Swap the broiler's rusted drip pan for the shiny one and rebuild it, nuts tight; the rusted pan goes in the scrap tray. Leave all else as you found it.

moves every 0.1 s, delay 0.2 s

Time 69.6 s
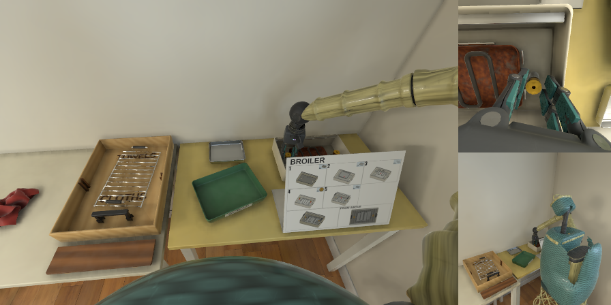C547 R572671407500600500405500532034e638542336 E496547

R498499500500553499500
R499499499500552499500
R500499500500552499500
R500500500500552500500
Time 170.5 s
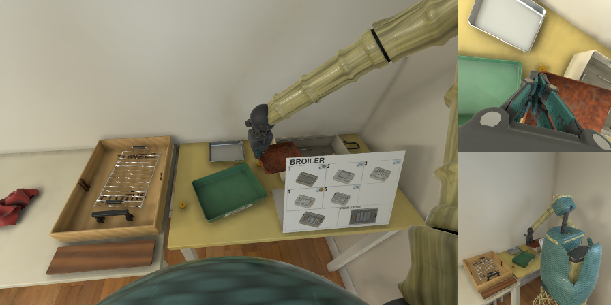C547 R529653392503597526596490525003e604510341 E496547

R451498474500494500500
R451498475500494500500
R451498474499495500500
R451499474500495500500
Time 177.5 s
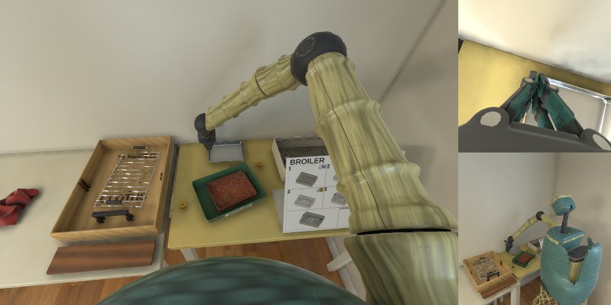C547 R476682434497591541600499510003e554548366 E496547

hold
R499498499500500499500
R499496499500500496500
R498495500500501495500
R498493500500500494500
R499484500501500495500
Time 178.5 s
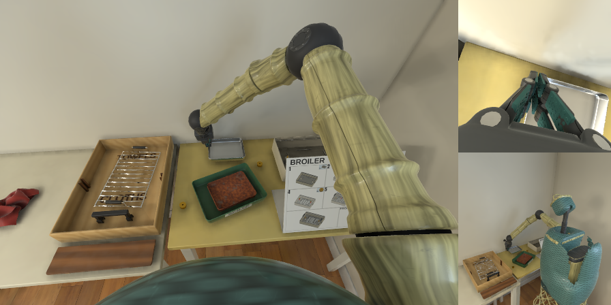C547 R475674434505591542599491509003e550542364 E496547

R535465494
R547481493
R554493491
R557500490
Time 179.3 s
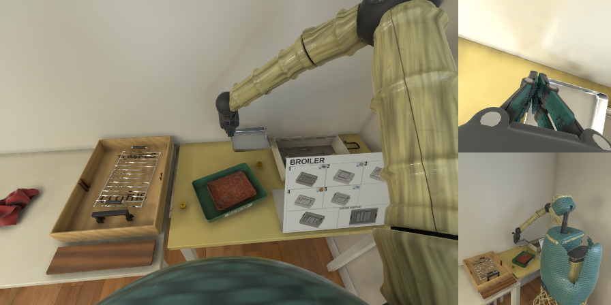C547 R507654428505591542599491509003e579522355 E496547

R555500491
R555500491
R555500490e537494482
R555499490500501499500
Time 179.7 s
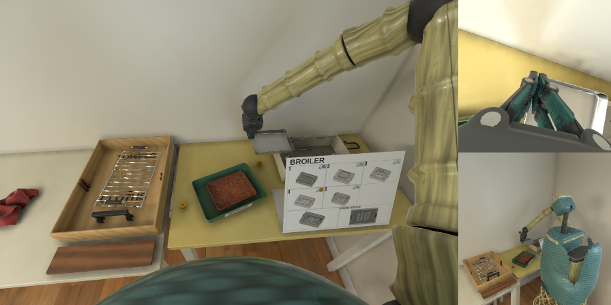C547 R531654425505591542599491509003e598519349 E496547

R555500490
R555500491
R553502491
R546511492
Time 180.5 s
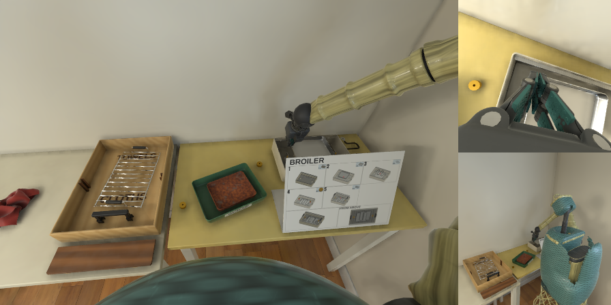C547 R575660418505591542599491508003e629521333 E496547

R499503499
hold
hold
hold
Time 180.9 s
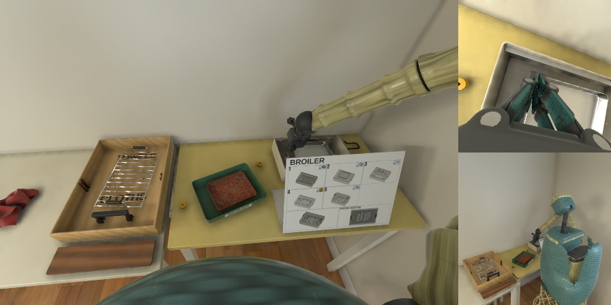C547 R577667417505591542599490508003e630526334 E496547

R499499500499500499500
hold
hold
R499509500500500498500
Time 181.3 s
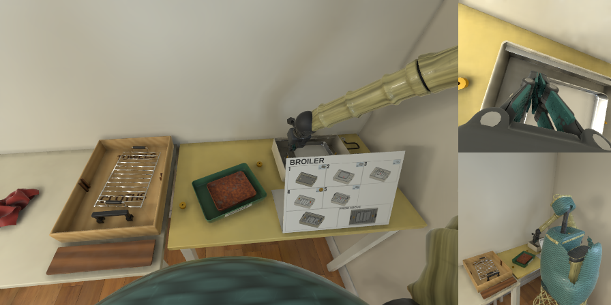C547 R577667417505591542599490508003e630525334 E496547

R499519501
R500520501
R500513500
R500508499
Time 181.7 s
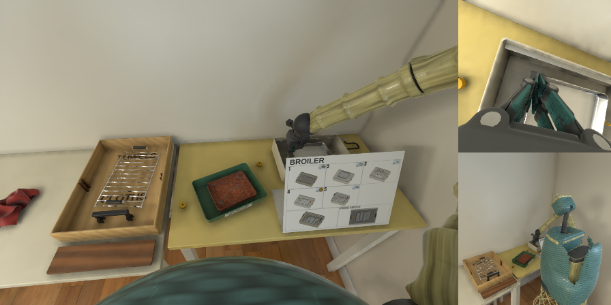C547 R577671418507591541599489508003e629528337 E496547

R499506499
R499507500
R499507500
R499504499
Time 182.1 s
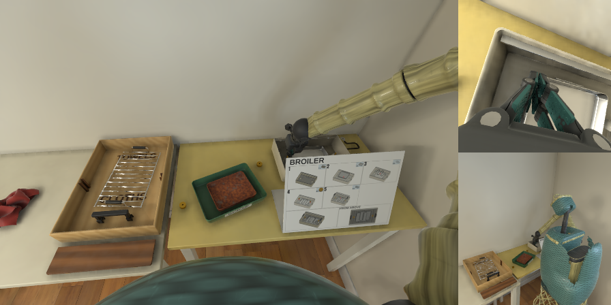C547 R577676418506591542599489508003e628532339 E496547

R499501499
hold
hold
R499499500
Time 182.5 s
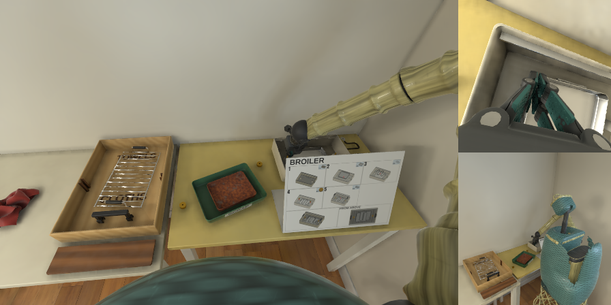C547 R577677418507591542599489508003e628533340 E496547

hold
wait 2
R500500500500500500510
R500500500500500500509
hold
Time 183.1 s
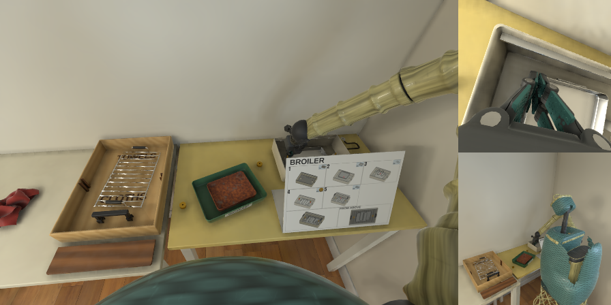C547 R577677418507591542599489508003e628533339 E496547

hold
R499495498
R499485496
R503477495500502501506
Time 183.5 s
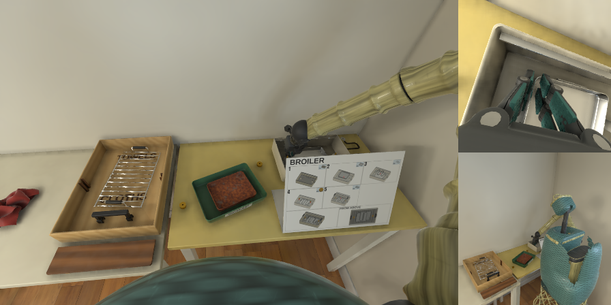C547 R577677418507591542599489508015e628533339 E496547

R514475495499507502500
R527479497497514503516
R540487502496521504500
R549493505496525505511
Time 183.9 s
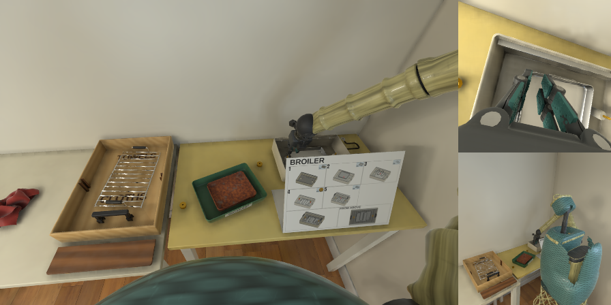C547 R581668416508591540600491501025e631528335 E496547

R553495505496527505500
R553495504497527504512
R553494504497527503500
R552494505498527502511
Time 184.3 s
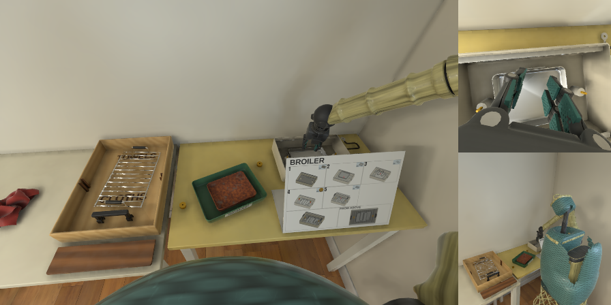C547 R602665418514594531594498465046e639527327 E496547

R552494505498527502500
R552494505499527501511
R552494505499527500500
R552494504499527500512
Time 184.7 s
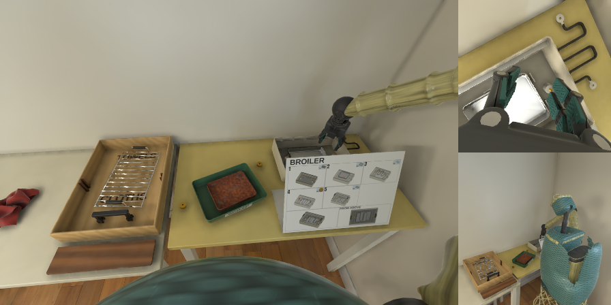C547 R625663420520596521572500431068e646530322 E496547

R552494504500528499500
R552496505501527498514
R551502505501526497500
R545512504501523497500
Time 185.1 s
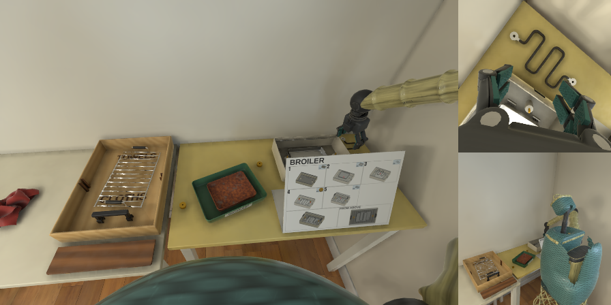C547 R648660422526596511538500408090e649533320 E496547

R530527503501516498500
R516535501500509498500
R506531500
R500520500
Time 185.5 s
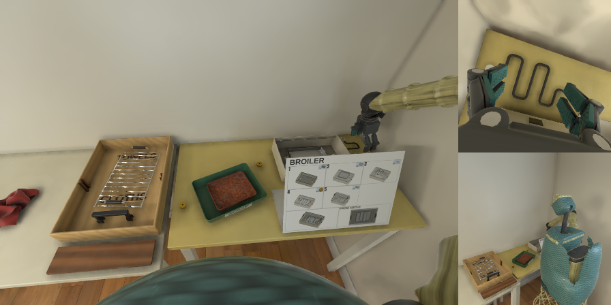C547 R665668423530595503509500400100e649540324 E496547

R498508500
R498501499501500500500
hold
hold
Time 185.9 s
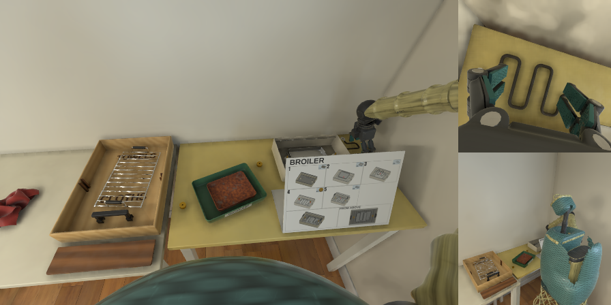C547 R666676424531595502508500400100e647546329 E496547

hold
R502508501
R505517502500499500500
R505519502
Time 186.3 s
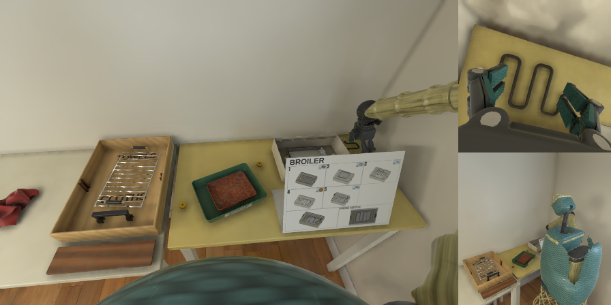C547 R666676424531595503508500400100e647546328 E496547

R505516501
R504513500
R503511499
R501506500
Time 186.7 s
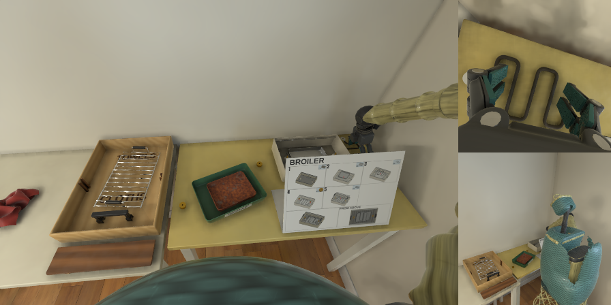C547 R668684424531595502508500400100e646551330 E496547

R500502500
hold
R499498499500500500460
R499498499500500500460
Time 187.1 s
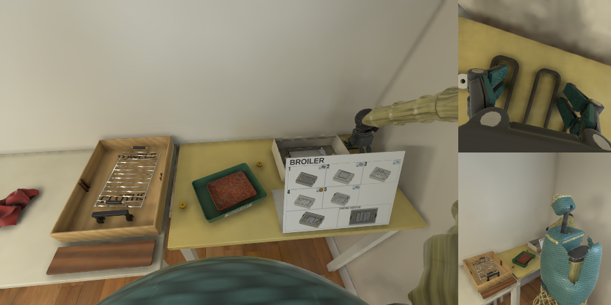C547 R669687424531595503509500400100e646554331 E496547

R499499500500500500460
R500501499500500499490
R500500500500500499490
R500500500500500500490
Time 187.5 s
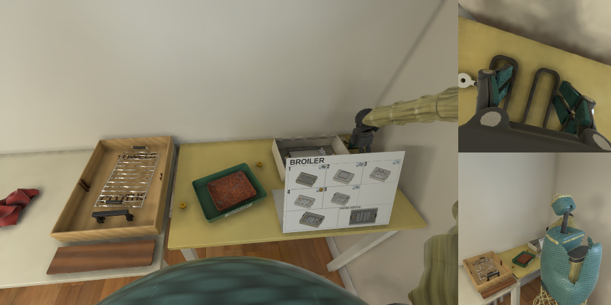C547 R669686425531595503509500400087e646554331 E496547

hold
hold
hold
hold
R499485500
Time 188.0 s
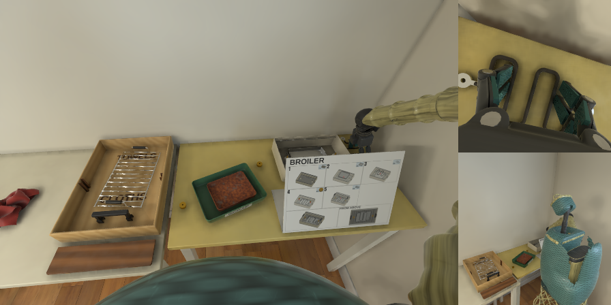C547 R669686425531595503509500400087e646554331 E496547

R499469500
R497454500500499500500
R493447498499497501500
R485448498498492501500e506470483
R478458497498487502500e505473484
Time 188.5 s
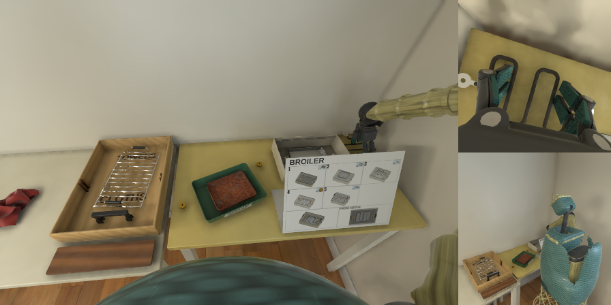C547 R669679424531595503509500400087e648547327 E496547

R474474496498484503500
R472486496498483503500
R471493496498482503500
R471495496499482503500
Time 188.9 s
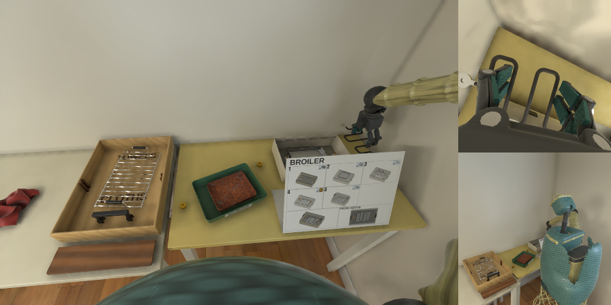C547 R661659423528596507526499404087e651536320 E496547

R471495495499482502500
R471494495499481502500
R471495495500482502500
R471495496500482502500
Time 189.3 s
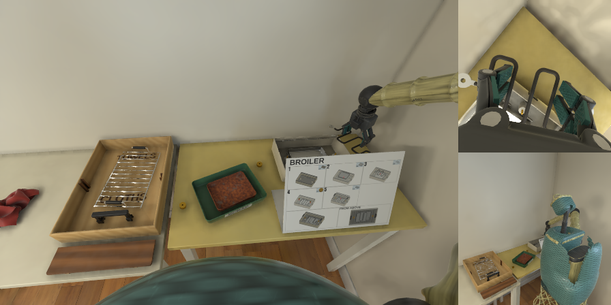C547 R649657421522597511551498414087e653534316 E496547

R471495496500482502500
R472495495500482502500
R472495495501482501500
R472494495501482501500
